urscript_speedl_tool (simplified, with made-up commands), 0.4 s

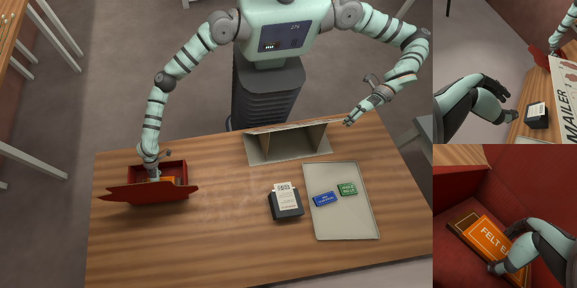R -302 1022 293, 0 100 0, 2 0 -100, 54, tips 13 6 105, 18 72 105, 3 73 105. L 443 714 423, -39 87 -30, 65 49 57, 26, tips 13 -20 105, 18 -59 105, 3 -59 106. Base. Camera 1053, -4 90 43, 100 4 0

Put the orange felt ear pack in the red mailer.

right: speedl(in_tool([0.001, 0.000, 0.006, 0.00, 0.00, 0.00]), a=5)
right: rq_move(72)
right: set_thumb([0.000, -0.027, 0.000])
right: set_index([0.000, 0.021, 0.000])
right: set_middle([0.000, 0.007, 0.000])
left: speedl(in_tool([0.000, 0.001, -0.001, 0.00, 0.00, 0.00]), a=5)
left: rq_move(173)
left: set_thumb([0.000, 0.000, 0.000])
left: set_index([0.000, 0.000, 0.000])
left: set_middle([0.000, 0.000, 0.000])
set_base([0.000, 0.000, 0.000])
